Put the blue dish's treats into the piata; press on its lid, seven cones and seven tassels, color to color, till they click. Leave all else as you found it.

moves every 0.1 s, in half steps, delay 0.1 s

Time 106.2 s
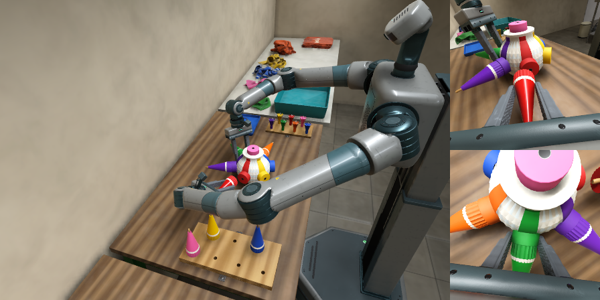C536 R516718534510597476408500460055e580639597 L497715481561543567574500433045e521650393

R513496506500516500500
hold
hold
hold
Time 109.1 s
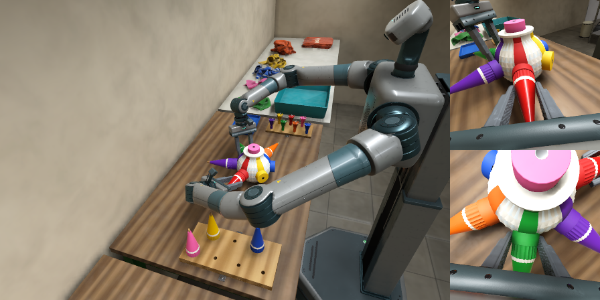C536 R518718536509597477405501468055e582638599 L505716488561543567574500433046e522651391

hold
hold
hold
hold
hold
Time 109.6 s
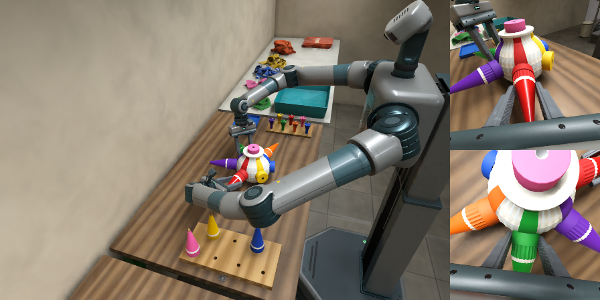C536 R518718536508597476405500468055e582638599 L505716488561543567574500433046e522651390

L503496503500498500516
hold
hold
hold
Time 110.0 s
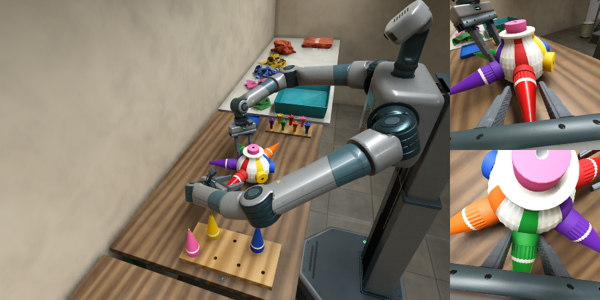C536 R518718535508597476405500469055e582639599 L505715488560543567575500433062e522650390

L500490496
L495474491497500503500e493478498
L487454477489500511500e489448481
L477438455477500519500e486416463
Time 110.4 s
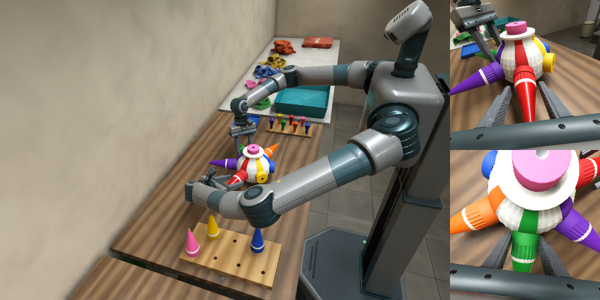C536 R518718535508597476405500469055e582639599 L504713488560544567575500434062e522649390

L470440430461498534500e489384442
L466458402445498548500e493366436
L463478384434498559500e501358440
L461490372428500563500e503360456
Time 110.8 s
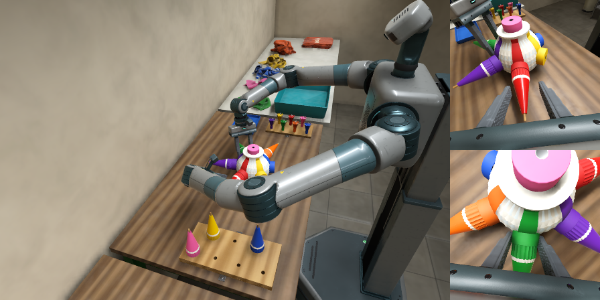C536 R518718535508597476405500469055e582639599 L498705473545574551575500434062e520626377

L459494368426500566500e504368477
L457494367424500567500
L458492364423498567500
L457488362423498567500e500428517
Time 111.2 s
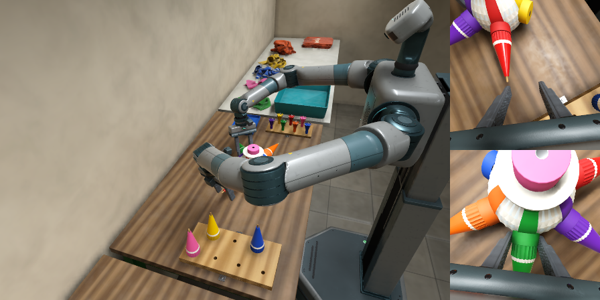C536 R518718535508597476405500469055e582638599 L493705454516597519576500435062e522610373

L454492366426498564500e496464518
L453506373432500559500e492508518
L454526393445500546500e487532522
L464548422464500530500e488550515
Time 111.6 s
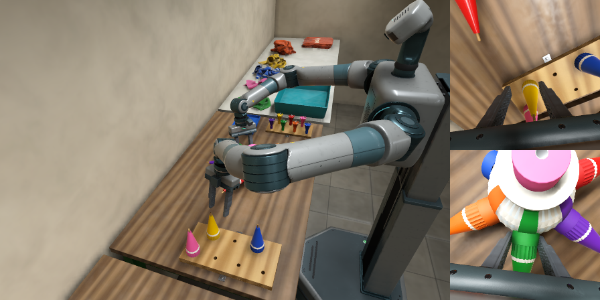C536 R518718535508597476405500469055e582639599 L484706430479595476576500435062e522603374

L472556448480500516496e492554507
L481556466
L487546477
L493532486
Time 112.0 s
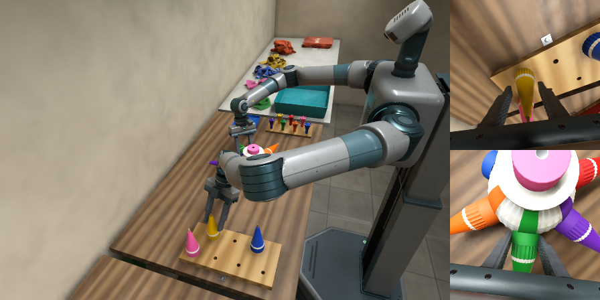C536 R518718535508597476405500469055e582638599 L480715423473591468576500435058e521610375

L495518493
L499508496
hold
hold
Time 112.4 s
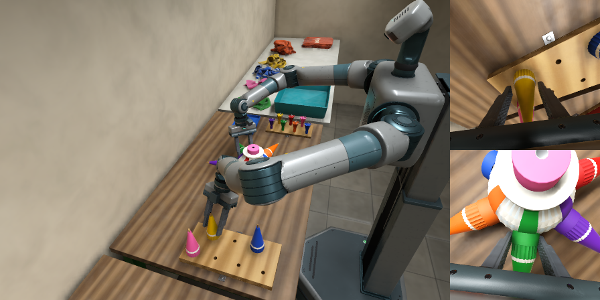C536 R518718535508597476405500469055e582638599 L479717422473591468576500435058e521612375

hold
L504498499500500500495
hold
L503498501500500500495
L503498501
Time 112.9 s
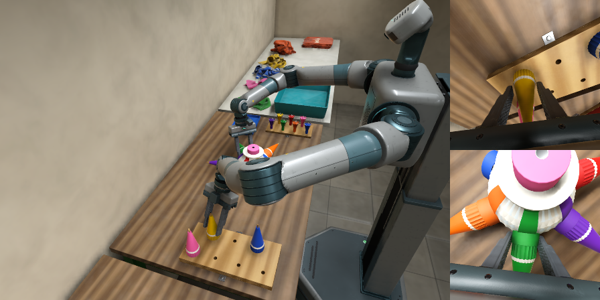C536 R518718535508597476405500469055e582638599 L479717422473591468576500435048e521612375

L503498501500500500495
hold
R505498496498504501500 L502484499
R509498497498512501500 L502460499
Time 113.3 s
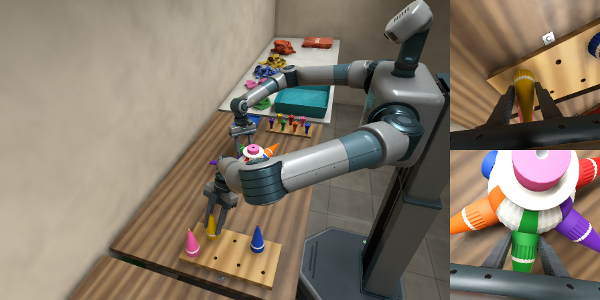C536 R518718535508597476405500469055e582638599 L479718422473591468576500435045e521612375

R521498499498524501500 L504440505504500499500
R532498501498540501500 L507436514508500493500
R544498503500554500500 L511450536523500481500
R550498503500562500500 L521472567542500463500
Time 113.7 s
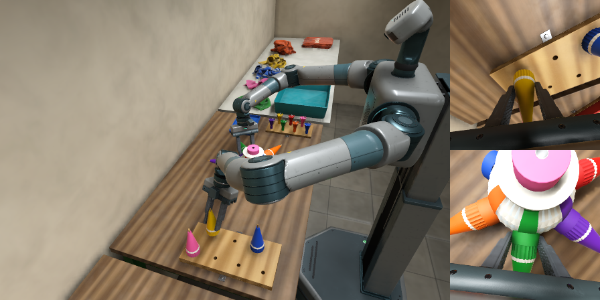C536 R521718535505597475401500483055e587639603 L479709423475592470576500435045e522607372

R555498499500566500500 L527494595558500449500
R555498494498568501500 L529510613569502440500
R555498488498570501500 L530520621575502438500
R555498482498570501500 L531522623577502437500
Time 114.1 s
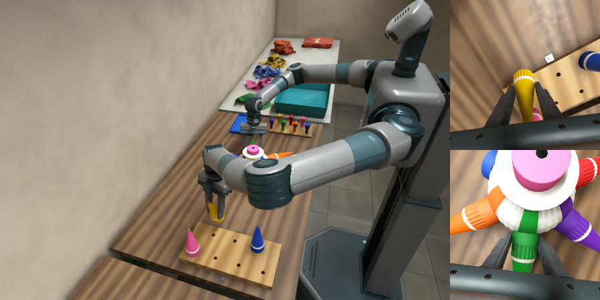C536 R530718535495597475402500522055e595640611 L484709438503600501576498435045e523613369

R551498477498568501500 L531520623577500437500
R548498474500564500500 L532518620578500435500
R540496476500554500500 L532516620576500435500
R530496483500540500500 L534514620576500435500
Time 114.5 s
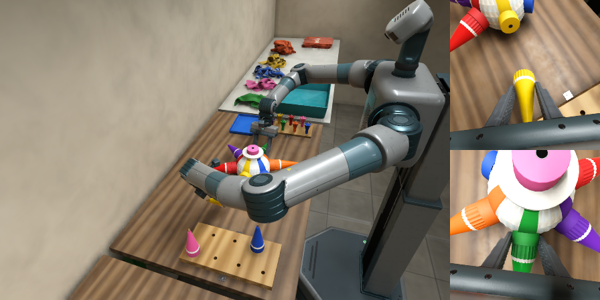C536 R538718532485597479418500557056e599643613 L489712458538583541575498434045e521631377

R518496491500526500500 L539512616567500445500e496630608
L546510607554500456500e502606597
L544506584536500472500
L535502555
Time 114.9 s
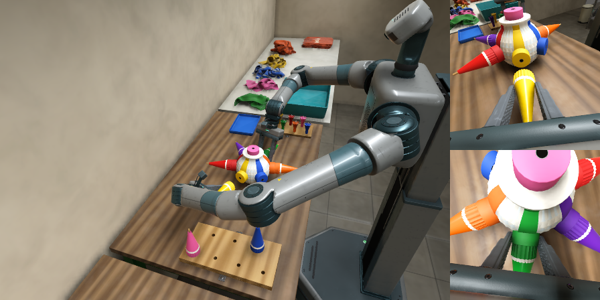C536 R541718529482597481426500567056e600645612 L494715475558552563574499433045e521647389

L524500530
L514500514501498497497
R501498504
L503498501500500500500
